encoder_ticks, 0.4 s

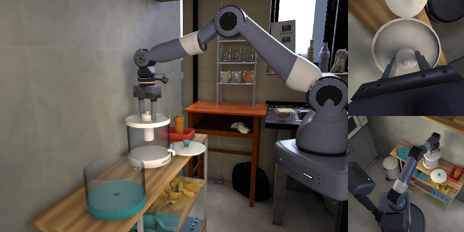R joints 37 58 46 0 76 -73, 549 -369 186, 0 0 -100, -59 81 0, 52. Torso joints 544. Camera 700 649 424, -24 -94 -23, -97 25 -2
2471,2705,2572,2052,2915,1213,52,544

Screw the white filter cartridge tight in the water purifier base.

2470,2708,2567,2049,2918,1765,42,544
